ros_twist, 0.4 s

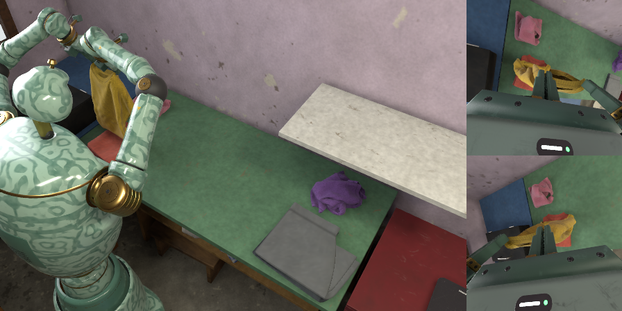R 495 159 404, 45 23 -86, -3 -96 -27, 3. L 500 273 403, 41 -24 -88, -4 -97 25, 3. Base. Camera -370 -891 1296, 59 37 -72, 53 -85 0

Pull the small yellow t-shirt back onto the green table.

right_twist: {linear: {x: 0.003, y: 0.000, z: 0.007}, angular: {x: 0.00, y: -0.02, z: 0.00}}
right_gripper: {position: 0.006}
left_twist: {linear: {x: 0.003, y: -0.003, z: 0.007}, angular: {x: 0.01, y: -0.02, z: 0.00}}
left_gripper: {position: 0.005}
cmd_vel: {linear: {x: 0.000, y: 0.000}, angular: {z: 0.000}}
